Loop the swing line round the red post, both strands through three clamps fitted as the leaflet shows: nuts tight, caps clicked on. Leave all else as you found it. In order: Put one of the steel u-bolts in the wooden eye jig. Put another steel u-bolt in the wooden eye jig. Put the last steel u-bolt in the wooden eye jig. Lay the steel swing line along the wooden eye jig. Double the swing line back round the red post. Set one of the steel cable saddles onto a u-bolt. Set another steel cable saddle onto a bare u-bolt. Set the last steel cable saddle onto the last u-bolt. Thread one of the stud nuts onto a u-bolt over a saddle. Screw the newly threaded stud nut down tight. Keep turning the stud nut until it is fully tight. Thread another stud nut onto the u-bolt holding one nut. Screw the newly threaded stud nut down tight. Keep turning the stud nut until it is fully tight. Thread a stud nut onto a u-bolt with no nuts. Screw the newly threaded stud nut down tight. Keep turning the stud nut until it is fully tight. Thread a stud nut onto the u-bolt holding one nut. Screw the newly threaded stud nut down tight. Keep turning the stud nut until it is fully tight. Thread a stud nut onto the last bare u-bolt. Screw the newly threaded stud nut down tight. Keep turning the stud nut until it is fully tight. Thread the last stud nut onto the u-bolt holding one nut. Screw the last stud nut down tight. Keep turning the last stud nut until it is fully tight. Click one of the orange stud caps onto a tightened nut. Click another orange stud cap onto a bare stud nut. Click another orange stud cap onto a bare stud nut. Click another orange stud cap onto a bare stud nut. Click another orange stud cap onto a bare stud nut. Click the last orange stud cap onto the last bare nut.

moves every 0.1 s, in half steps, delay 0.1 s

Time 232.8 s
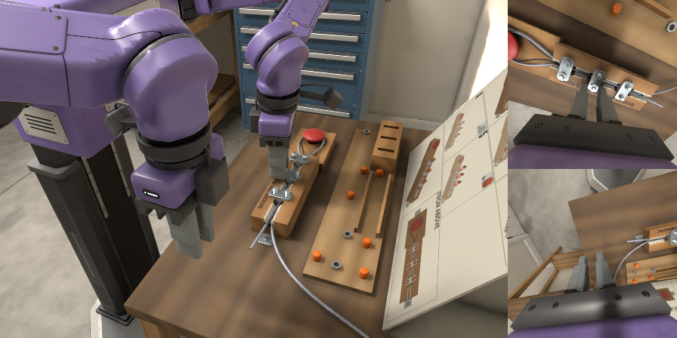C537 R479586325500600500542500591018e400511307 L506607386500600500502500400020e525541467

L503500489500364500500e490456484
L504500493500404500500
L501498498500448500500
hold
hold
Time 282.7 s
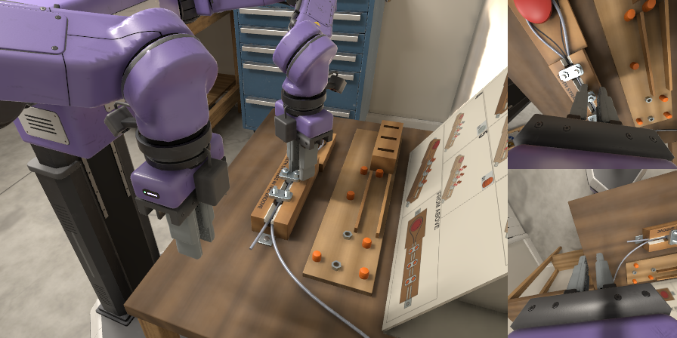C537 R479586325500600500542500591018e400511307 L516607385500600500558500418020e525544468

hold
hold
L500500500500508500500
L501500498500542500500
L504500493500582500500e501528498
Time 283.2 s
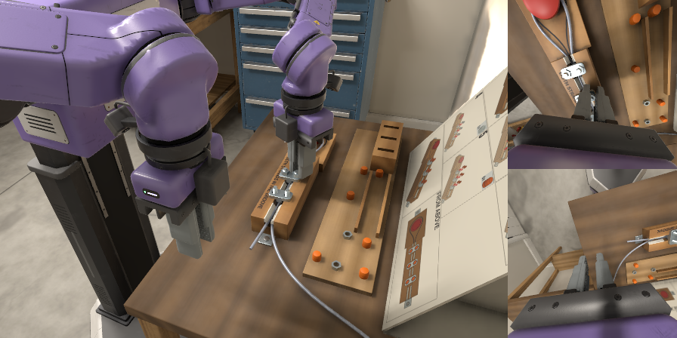C537 R479586325500600500542500591018e400511307 L516607385500600500556500417012e525543469

L504500491500612500500
L501500489500624500500e501548489
L499500490500626500500e499548488
L497500488500626500500e498548492
L496502491500626500500e496540486
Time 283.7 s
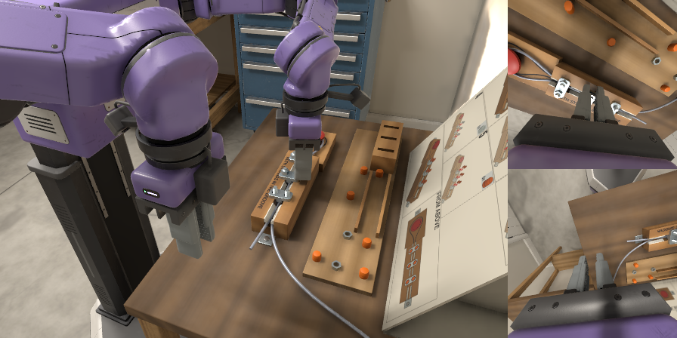C537 R479586325500600500542500591018e400511307 L517607383500600500473500404012e525552467

L494500491500620500500e496538493
L497500495500584500500
L497500497500546500500
hold
hold
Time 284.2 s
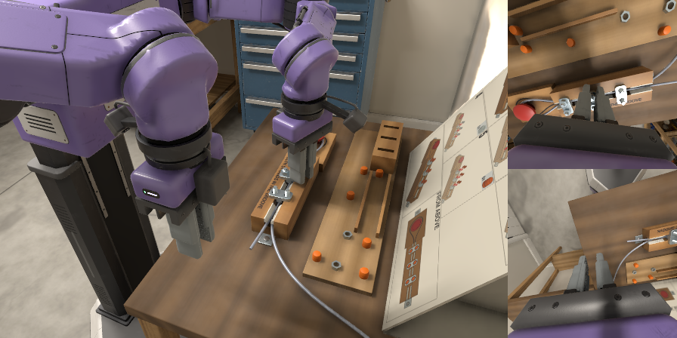C537 R479586325500600500542500591018e400511307 L516607382500600500426500433012e525557465

hold
L498500499500534500500
L495500497500568500500
L493500496500596500500e495532495
L491500498500598500500
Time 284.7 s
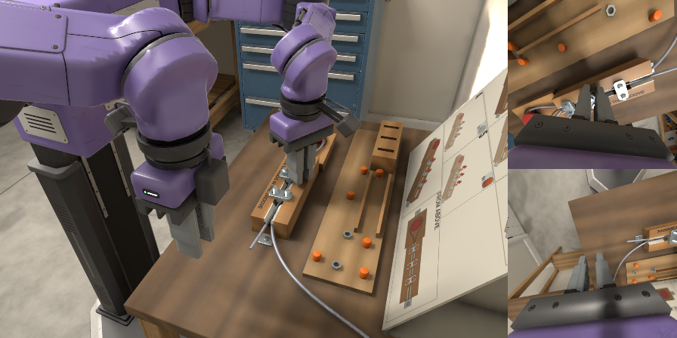C537 R479586325500600500542500591018e400511307 L515607381500600500409500458012e525559465

L494500500500572500500
hold
hold
hold
hold
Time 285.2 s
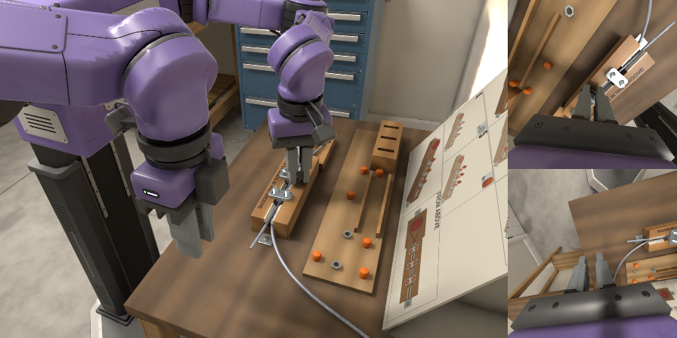C537 R479586325500600500542500591018e400511307 L514607381500600500401500489012e524562464

L498500501500520500500
L496500501500536500500e497514497
L496500501500536500500
hold
hold
hold
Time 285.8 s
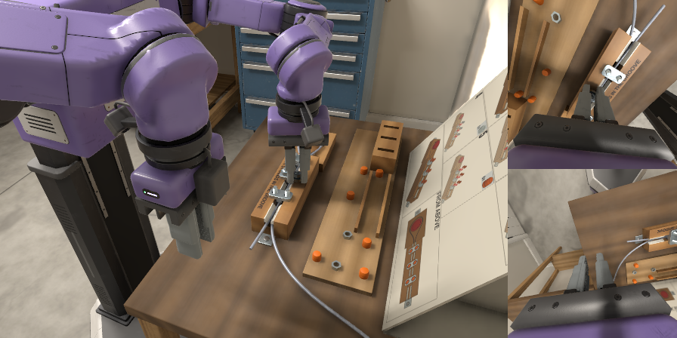C537 R479586325500600500542500591018e400511307 L514607381500600500400500506012e524564464

hold
L500500500500500500510
L500500500500500500508
hold
hold
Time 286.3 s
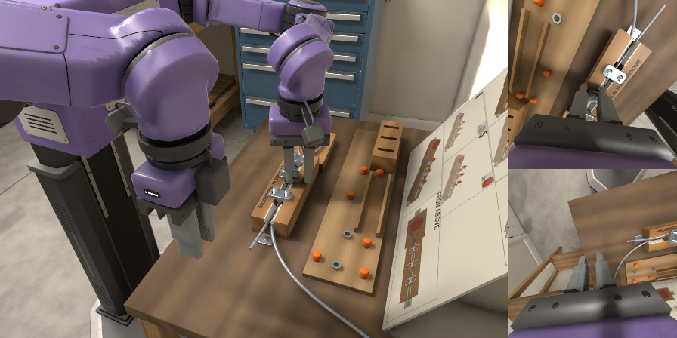C537 R480586325499600500542500591018e400511307 L514607381500600500400500507020e524564464

L498500501500478500500
L502500501501442502500e503486505
L505500503501406502500
L505500503501388502500e506470509
L507500504500382500500
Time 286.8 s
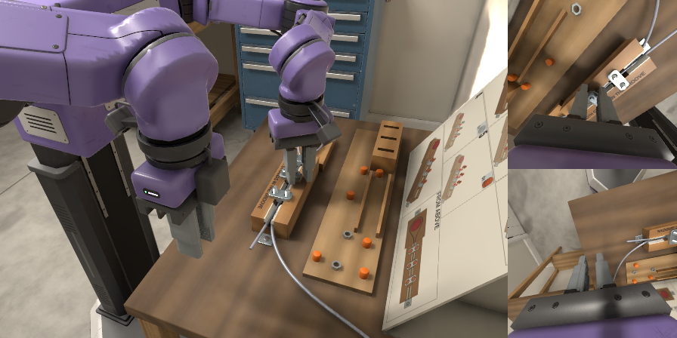C537 R479586325500600500542500591018e400511307 L515607381500600500404500472020e524562464

L510500506500382500500
L508500506500402500500e505470511
L505498505500438500500
L501500502500474500480
hold
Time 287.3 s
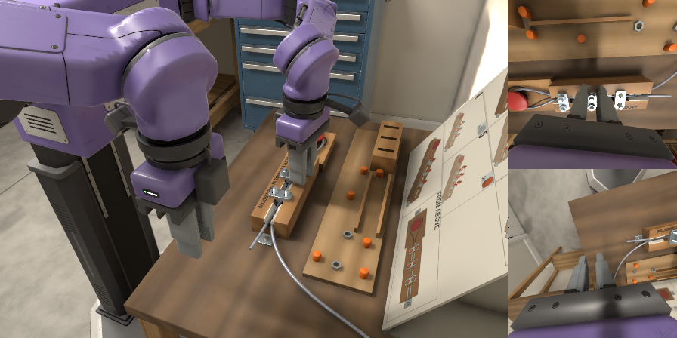C537 R479586325500600500542500591018e400511307 L516607382500600500444500417020e525555466

L500500500
L500500500500500500500
L499500498500518500500
L497500497500548500500
L495500495500576500500e497526495
L493500496500592500500
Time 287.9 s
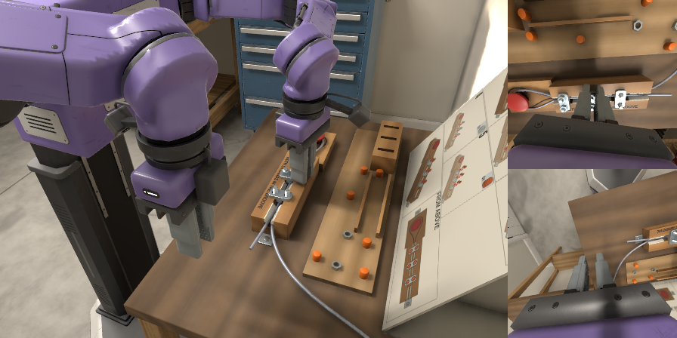C537 R479586325500600500542500591018e400511307 L516607382500600500437500422012e525556466

L493500496500598500500
L491500498500600500500e494532493
L493500498500582500500e495530495
L496500499500550500500
hold
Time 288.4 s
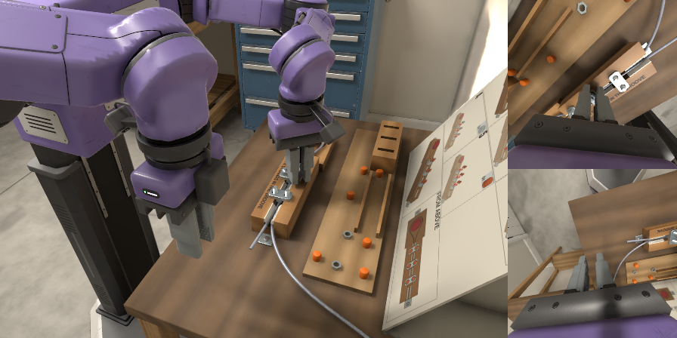C537 R479586325500600500542500591018e400511307 L515607381500600500402500480012e524562464

hold
hold
hold
L498500501500520500500
L496500501500536500500
L496500501500536500500
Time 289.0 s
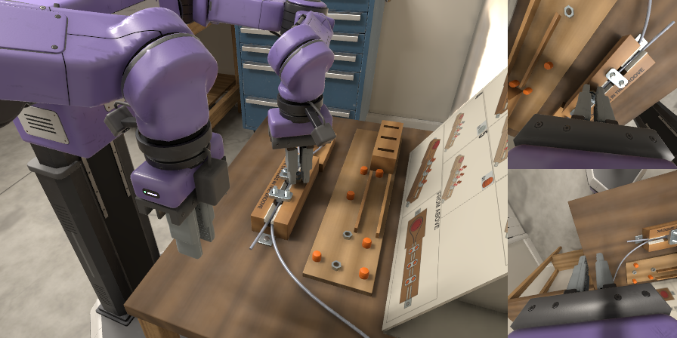C537 R479586325500600500542500591018e400511307 L514607381500600500400500491012e524563464

hold
hold
hold
hold
L500500500500500500510
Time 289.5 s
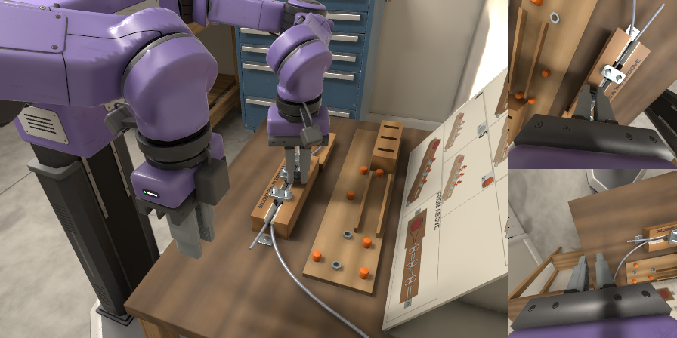C537 R479586325500600500542500591018e400511307 L514607381500600500400500507012e524564464

L500500500500500500508
hold
hold
L498500501500478500500
L501500502501442502500e503488503
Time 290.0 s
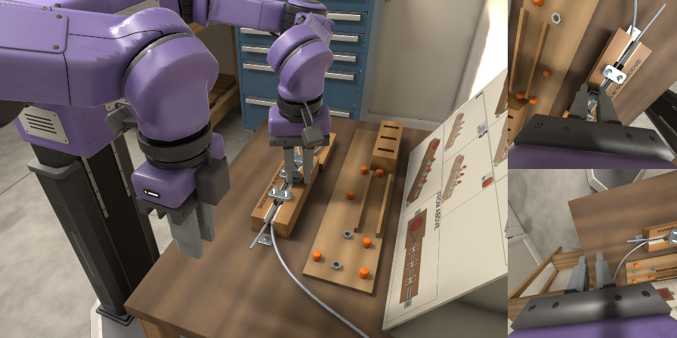C537 R479586325500600500542500591018e400511307 L514607381501600500400501506019e524564464

L505500503499406502500
L505500503498388501500e506470507
L509498504500380500500
L508500506500380500500e505466511
L508500506500402500500e504472507
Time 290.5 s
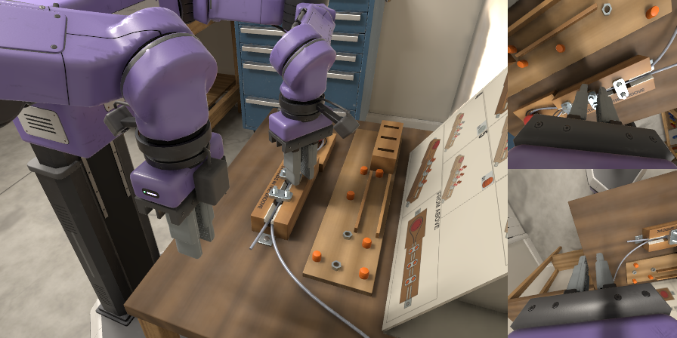C537 R479586325500600500542500591018e400511307 L515607382500600500419500441020e525559465

L505500505500440500500
L502500501500474500480
hold
hold
hold
